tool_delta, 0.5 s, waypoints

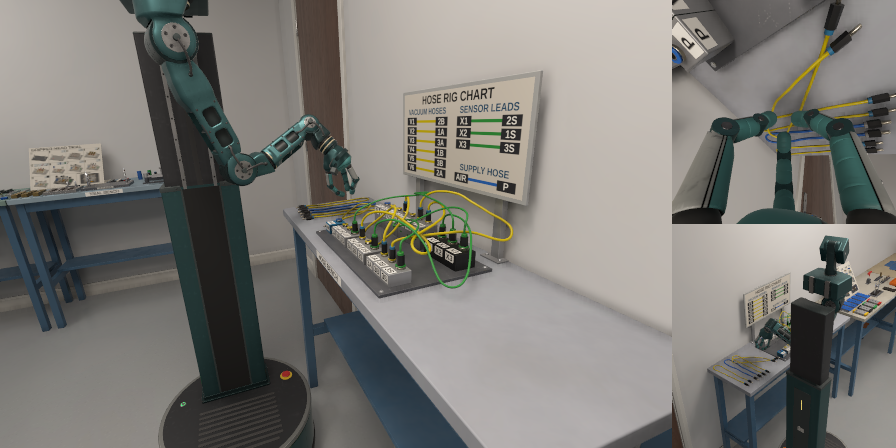R 23 241 1153, 25 93 27, -79 3 61, 21, tips 0 -19 153, 16 9 153, -16 9 153. Base. Camera 1230, -2 30 95, 100 6 0

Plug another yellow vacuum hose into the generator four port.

R521498500499517438499t500501500i500500500m500500500 B500500500
